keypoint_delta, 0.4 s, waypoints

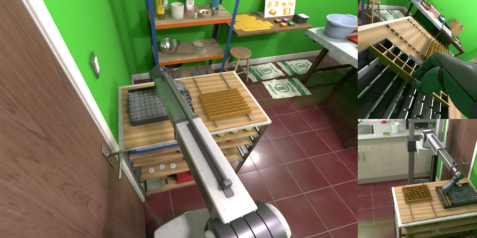R -3 728 797, 2 100 3, 96 -3 27, 0, tips 14 41 122, 23 54 121, 6 53 122, -8 28 64, -17 31 56. Base. Head -10 50. Camera 1673, 0 77 64, 100 0 0

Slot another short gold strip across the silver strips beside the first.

R500502500496500499504500501t500499500i500501500m500501500r499500500l500500499 B500500500
